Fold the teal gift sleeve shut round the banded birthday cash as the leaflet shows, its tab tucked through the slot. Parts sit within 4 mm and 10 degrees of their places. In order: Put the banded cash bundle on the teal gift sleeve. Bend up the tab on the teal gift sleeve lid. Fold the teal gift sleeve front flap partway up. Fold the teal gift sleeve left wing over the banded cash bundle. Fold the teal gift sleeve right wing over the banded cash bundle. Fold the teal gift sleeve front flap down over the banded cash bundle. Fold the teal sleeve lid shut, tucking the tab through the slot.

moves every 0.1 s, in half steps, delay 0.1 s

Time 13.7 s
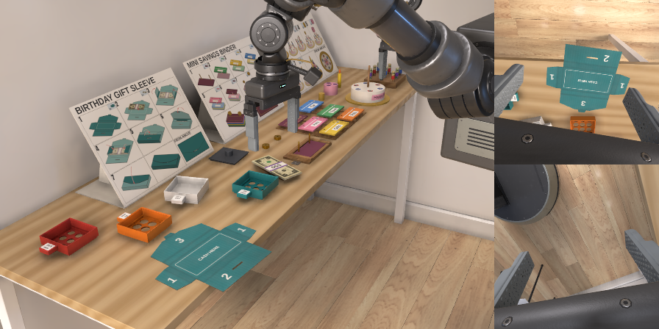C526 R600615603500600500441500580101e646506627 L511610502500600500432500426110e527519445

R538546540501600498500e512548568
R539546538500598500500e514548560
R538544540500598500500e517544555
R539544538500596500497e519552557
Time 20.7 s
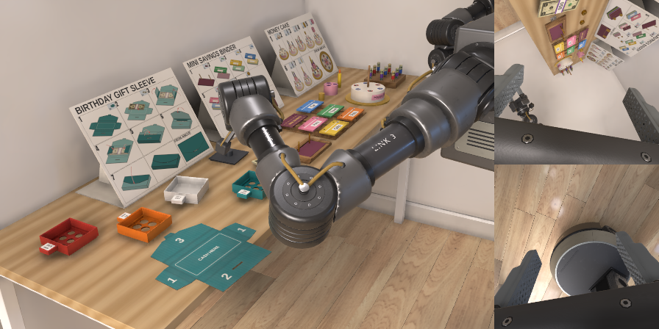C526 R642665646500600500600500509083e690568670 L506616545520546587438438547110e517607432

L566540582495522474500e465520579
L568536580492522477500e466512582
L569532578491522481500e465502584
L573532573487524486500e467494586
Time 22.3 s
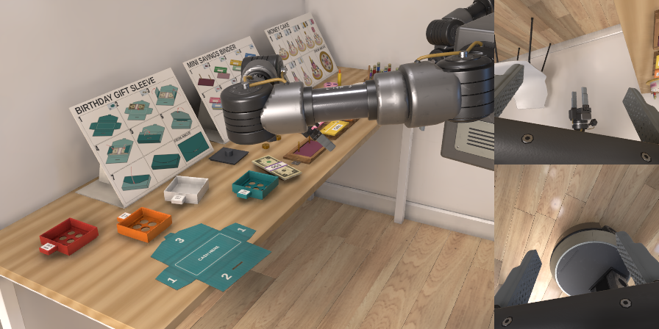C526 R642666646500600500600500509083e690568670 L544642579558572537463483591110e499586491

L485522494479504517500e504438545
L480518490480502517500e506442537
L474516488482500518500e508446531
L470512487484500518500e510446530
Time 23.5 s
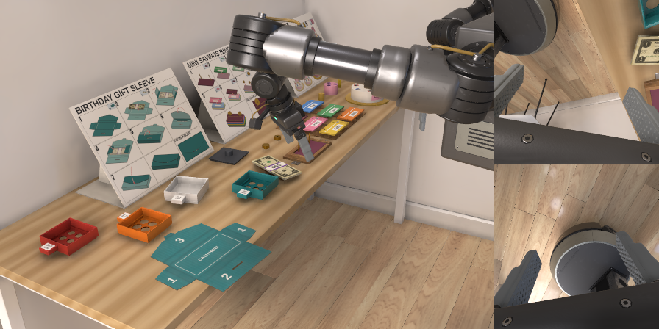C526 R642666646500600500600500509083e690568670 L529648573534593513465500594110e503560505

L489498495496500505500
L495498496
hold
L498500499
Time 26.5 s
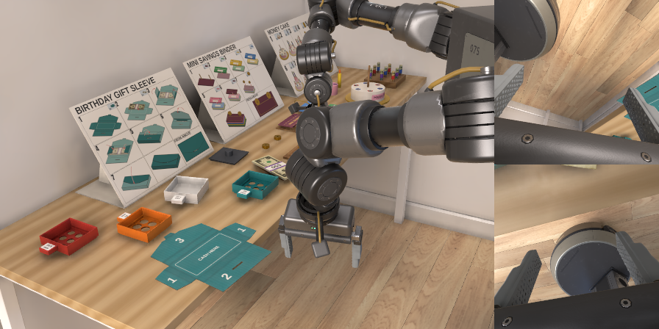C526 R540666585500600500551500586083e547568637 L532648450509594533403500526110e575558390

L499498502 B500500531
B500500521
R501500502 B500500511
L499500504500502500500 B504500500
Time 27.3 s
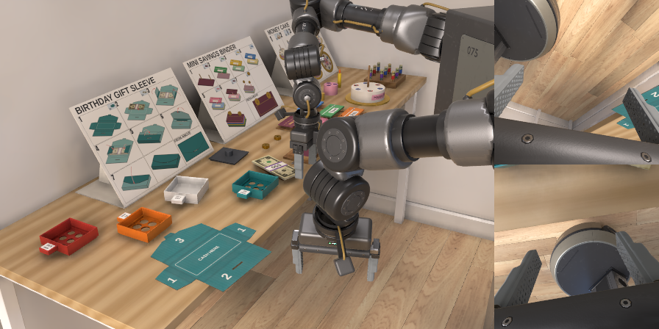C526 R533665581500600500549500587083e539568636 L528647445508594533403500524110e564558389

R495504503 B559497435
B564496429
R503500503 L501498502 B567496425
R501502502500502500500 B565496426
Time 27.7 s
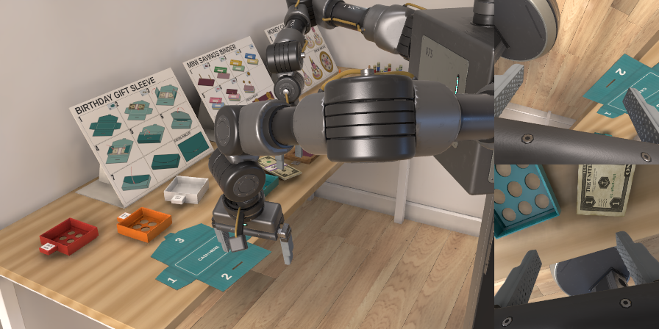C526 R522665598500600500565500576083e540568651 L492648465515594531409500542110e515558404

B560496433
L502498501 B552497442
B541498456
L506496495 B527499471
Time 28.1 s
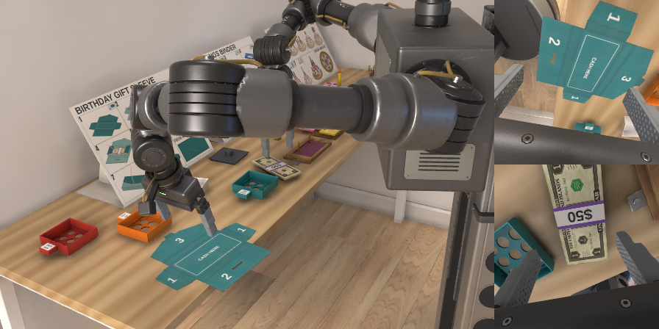C526 R516666616501600500578500562083e543568663 L461648491521594527419501558110e477558424

R504494495 L506496493 B513499485
R501496496 L506498493
hold
R501498498500498500500
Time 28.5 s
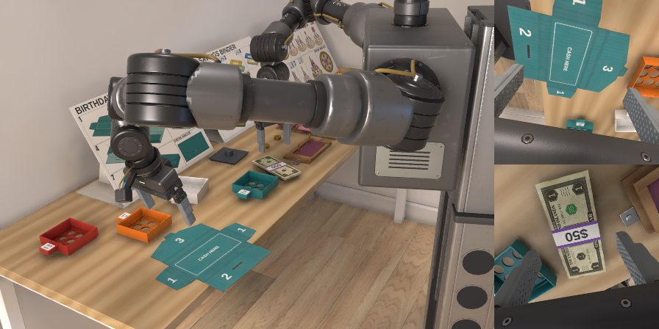C526 R515666619500600500580500559083e543568665 L456648497521594527421500561110e472558427

R498500499500498500500
R498502501 L498500501
hold
hold
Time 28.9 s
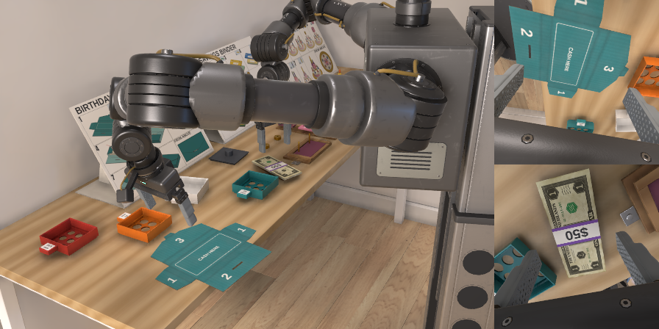C526 R515666619500600500580500560083e543568665 L456648497521594527421500561110e472558427

hold
hold
hold
R501508498 L500520500500500500495 B500500500
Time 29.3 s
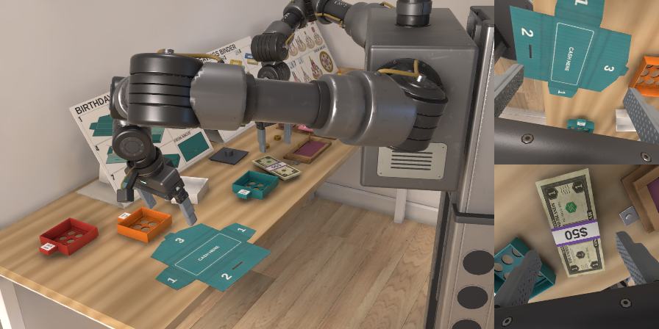C526 R515666619500600500580500560083e543568665 L456647497521594527421500561110e472558427

R501518496 L502538499
R501528496 L502554499
R501534496 L501554498500500500495
R502538494 L500556500
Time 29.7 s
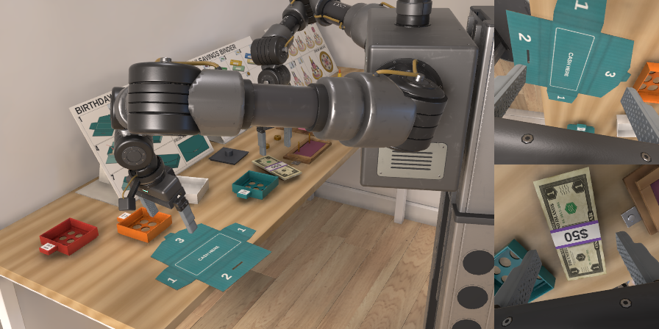C526 R515669619500600500580500560083e542571664 L456655496521594527421500561100e470564428

R504538495 L501554498500498500495
R501534496 L501556498
R501530498 L501556498500500500495
R501524498 L501554498
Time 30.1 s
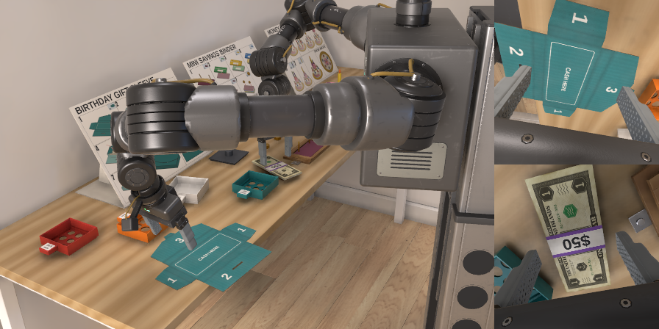C526 R516677618500600500580500560083e540576664 L457666496521594527421501561090e469571429

R501520498 L502554499500500500495e494532507
R501518498 L502554499e497532510
R500516500 L500548500501498502495e496526507
L501532498e499518502
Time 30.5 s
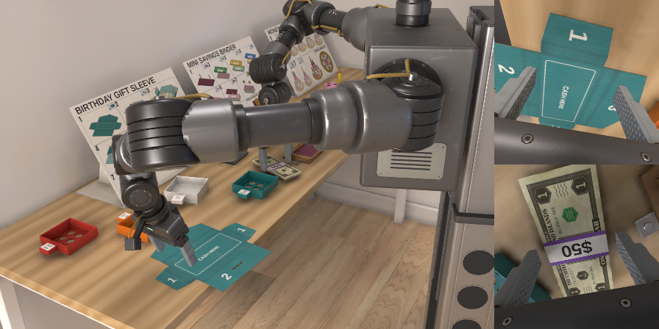C526 R516681618500600500580500560083e539578663 L457676496521594527421501561080e468578431

L500512500500498500495e500512500
L500502500500500500500e498506499
R500500500500500500495 L500500500500500500495
R500500500
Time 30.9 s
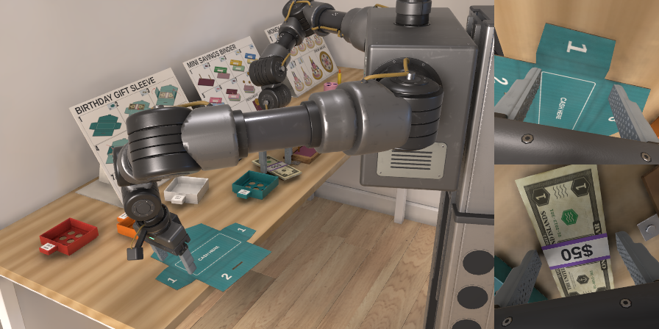C526 R516682618500600500580500560083e539579663 L457679496521594527420500560070e468579431

L500498500500500500495
hold
R500500500500500500495 L500498500500500500495
L500500500
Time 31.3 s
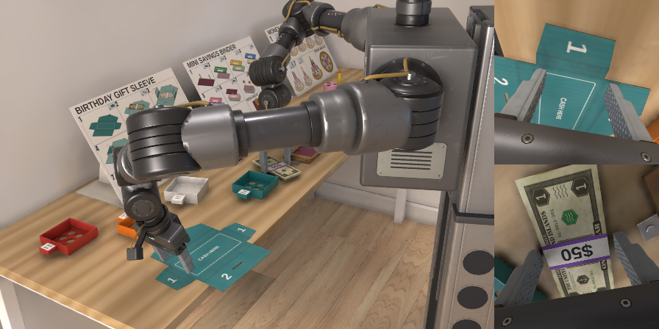C526 R516682618500600500580500560073e539579663 L457679496521594527420500560060e468579431

R500500500500500500495 L500500500500500500495
hold
R501500498500500500495 L500500500500500500495
hold
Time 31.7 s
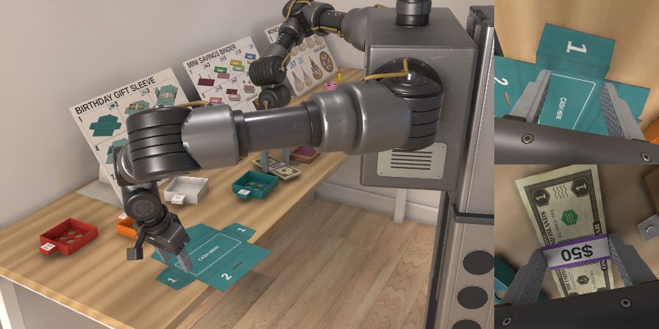C526 R516682618500600500580500560066e539579663 L457679496521594527420500560050e468579431

R500498500500500500495 L500500500500500500495
hold
R500500500500500500495 L500500500500500500495
hold
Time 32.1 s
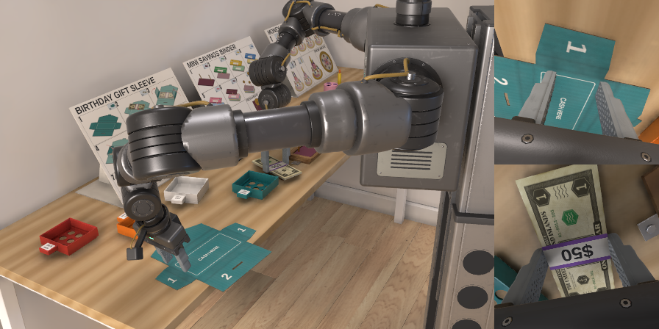C526 R516681618500600500580500560066e539579663 L457679496521594527420500560040e468579431

L501500498500500500495
hold
L500500500500500500495
hold
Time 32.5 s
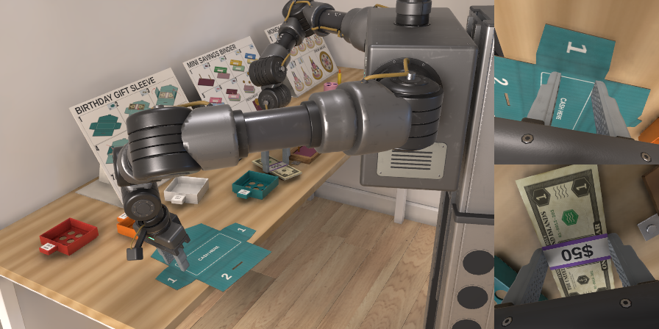C526 R516682618500600500580500560066e539579663 L457679496521594527420500560030e468579431

L502498501500500500495
hold
L500500500500500500495
hold
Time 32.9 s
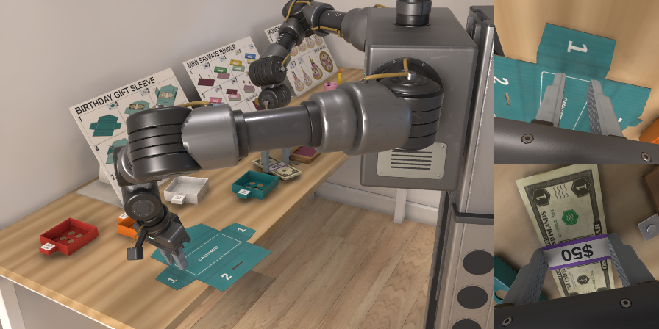C526 R516682618500600500580500560066e539579663 L457679496521594527420500560020e468579431

L500500500500500500495
hold
L500500500500500500495
L500500500
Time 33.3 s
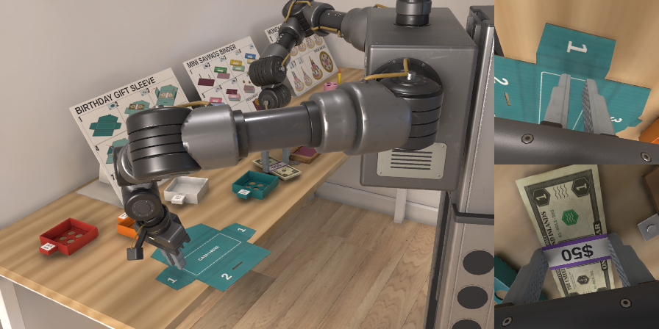C526 R516682618500600500580500560066e539579663 L457679496521594527420500560010e468579431

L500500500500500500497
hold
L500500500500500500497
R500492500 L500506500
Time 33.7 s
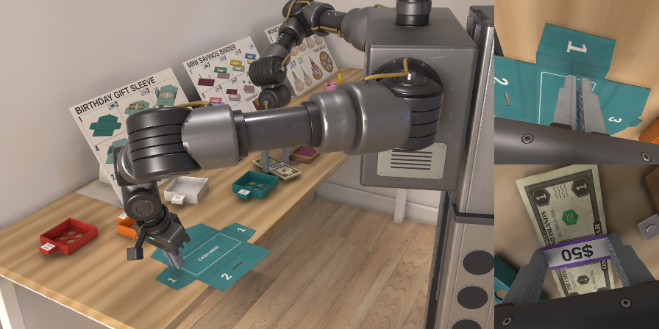C526 R516682618500600500580500560066e539579663 L457679496521594527420500560000e468579431

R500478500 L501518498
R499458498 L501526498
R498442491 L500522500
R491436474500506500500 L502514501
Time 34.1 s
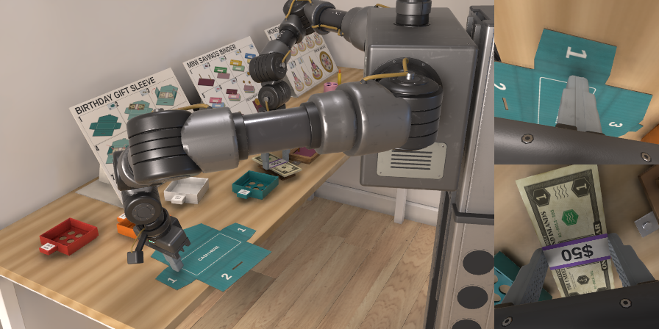C526 R515676617500600500580500560066e540575664 L457683496521594527420501560000e468582432

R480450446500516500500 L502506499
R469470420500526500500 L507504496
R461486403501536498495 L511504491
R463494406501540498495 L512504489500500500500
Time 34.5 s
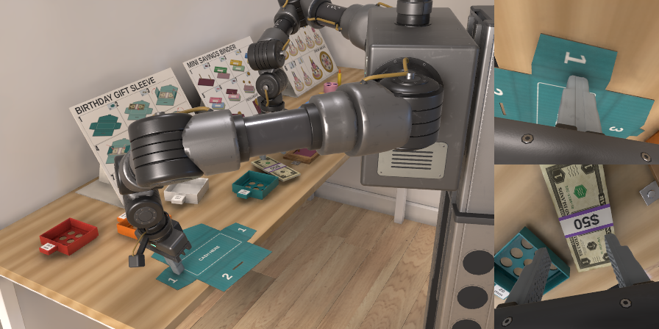C526 R511668606499600500587501550061e527570655 L457683496521594527420500560000e469582431

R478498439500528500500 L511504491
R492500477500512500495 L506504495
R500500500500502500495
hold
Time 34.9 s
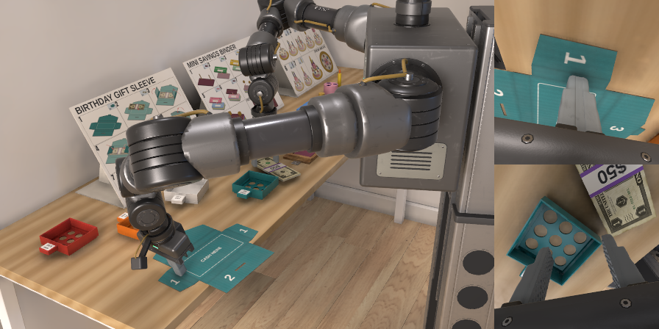C526 R507667596500600500594500535051e520570648 L459683494520594528420500560000e469582430

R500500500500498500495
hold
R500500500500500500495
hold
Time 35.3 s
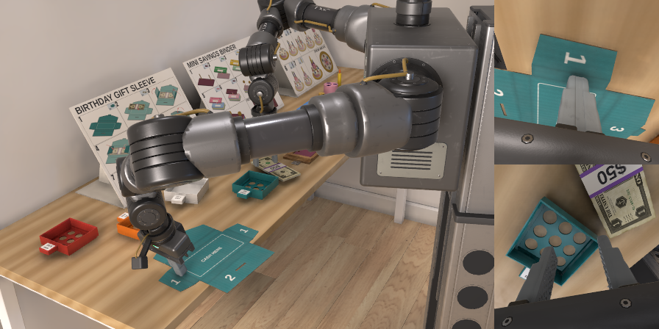C526 R507667596500600500593500536041e520570648 L459683494521594527420500560000e469582430

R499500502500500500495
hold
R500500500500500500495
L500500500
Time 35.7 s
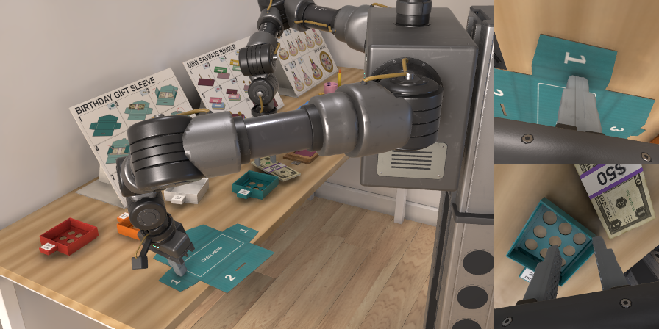C526 R507667596500600500593500536031e520570648 L459683494521594527420500560000e469582430

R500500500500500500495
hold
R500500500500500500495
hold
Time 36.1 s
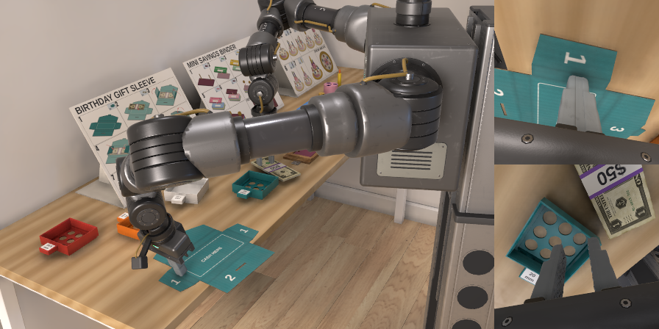C526 R507667596500600500593500536021e520570648 L459683494521594527420500560000e469582430

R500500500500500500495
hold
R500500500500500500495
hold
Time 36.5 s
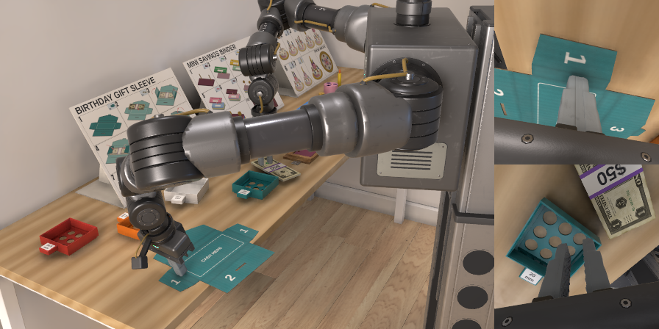C526 R507667596500600500593500536011e520570648 L459683494521594527420500560000e469582430

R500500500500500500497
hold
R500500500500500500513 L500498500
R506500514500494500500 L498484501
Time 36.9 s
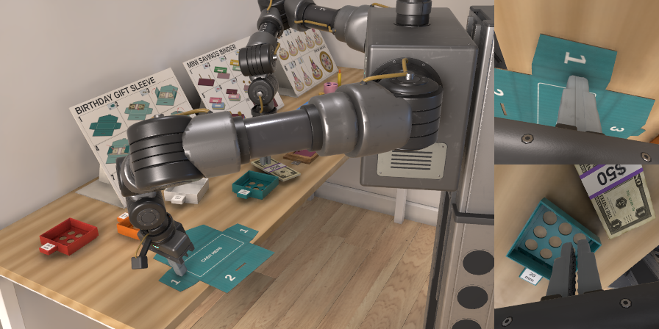C526 R507667596500600500593500536005e520570648 L459683494521594527420500560000e469582430

R513500529500488500532 L494466507499500502517
R517500542500484500500 L479446523492500506500
R518502545500482500533 L464434544485500510537
R518502547500482500500 L447430562481500515500
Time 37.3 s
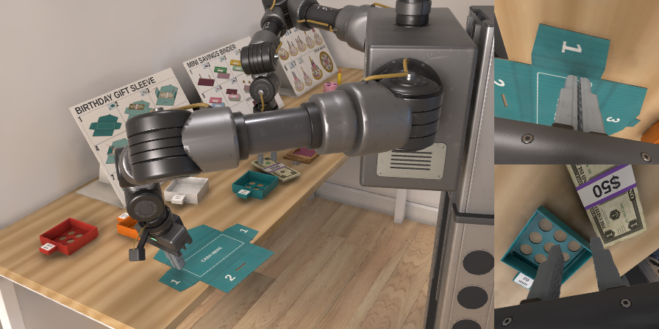C526 R510667602500600500590499543044e526571654 L456676497518595525420500560016e468575435

R518504547500482500525 L440436570479498517534
R518502547499482502500 L435450573476498518500
R517504542499484502513 L435464573476498518519
R515514535500486500500 L441476566479500517500
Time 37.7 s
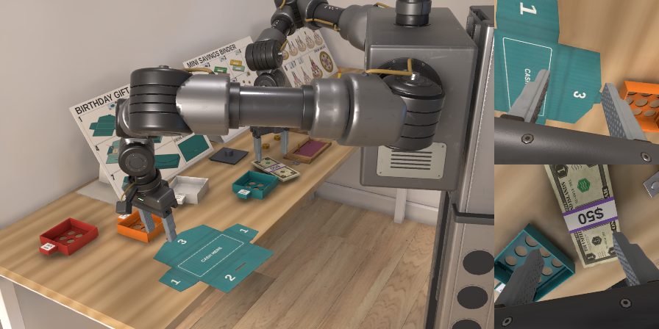C526 R513668611500600500584500554083e536572661 L444665510508599510420500560064e467567458

R511524526500490500500 L451482554482500513500
R504522514 L470492531489500509500
R501510504
hold
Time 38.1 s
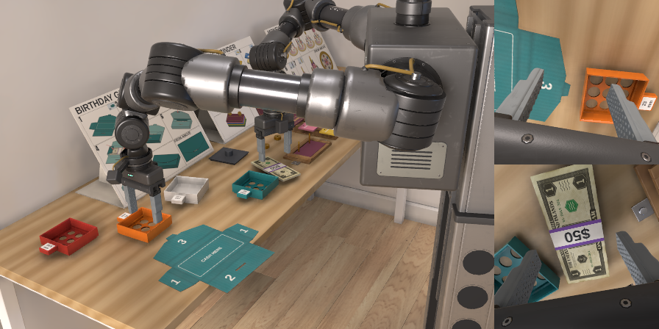C526 R515672616500600500581500559084e540575663 L436662520500600500420500560070e469566473

hold
hold
R502514501
R502530501e491512495
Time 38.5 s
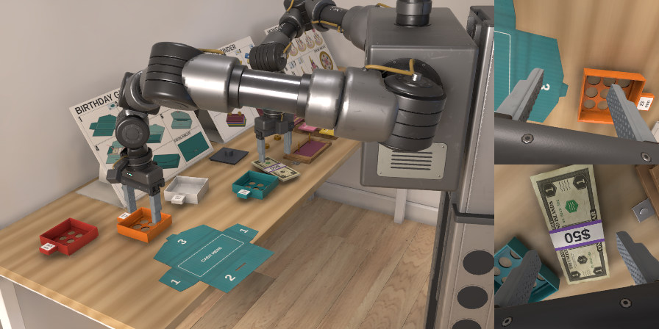C526 R515672616500600500581500559084e540575663 L436662519500600500420500560070e469566473

R501538498 Le501494502
R499536498
R501530498
R502524501
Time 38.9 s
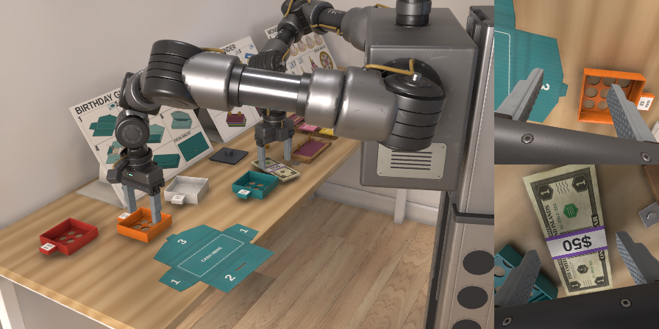C526 R515679615500600500581500559084e538579662 L436662519500600500420500560070e469565473

R502514501
R500506500
hold
R500500500500500500493
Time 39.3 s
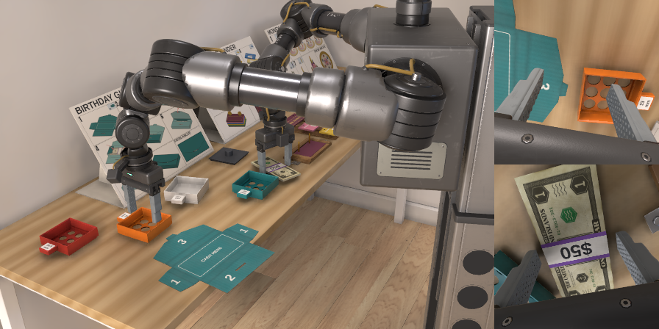C526 R515681615500600500581500559084e538580662 L436662519500600500420500560070e469565473

hold
hold
R500500500500500500493
hold
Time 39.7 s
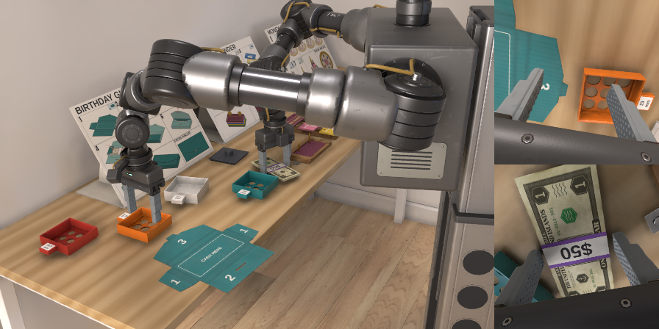C526 R515681616500600500581500559070e538580662 L436662519500600500420500560070e469565473

R500500500500500500493
hold
R500498500500500500493
hold
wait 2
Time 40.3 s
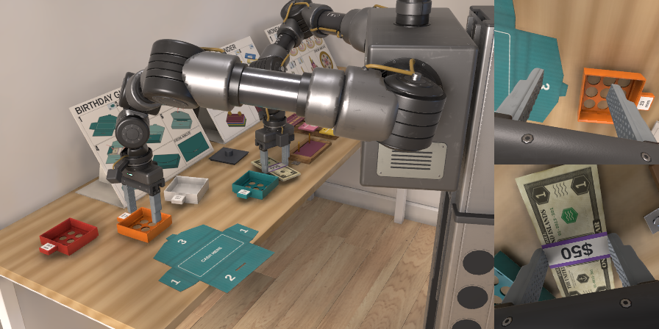C526 R515681616500600500581500559065e538580662 L436662519500600500420500560070e469565473

hold
R501480498
R499460498
R494438486
R489430468500502500500
R475444435501516498500
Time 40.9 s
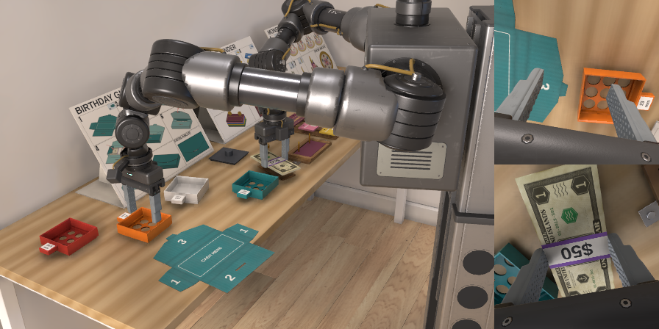C526 R514673614499600500581501558065e537574662 L436662519500600500420500560070e469565473

R463470406501532498500e402476428 L498500499
R456490387501548498500e386486406
R453496382500560500500e392492398
R455496381500570500500e403498397
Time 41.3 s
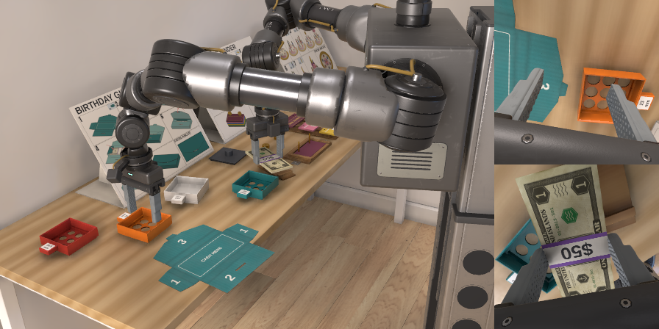C526 R507667596500600500593500538065e517570645 L436662519500600500420500560070e469565473

R457498383499576502500e415502392
R457498383499580502500e425504391
R455498383498580501500e437506388
R455498383498576499500
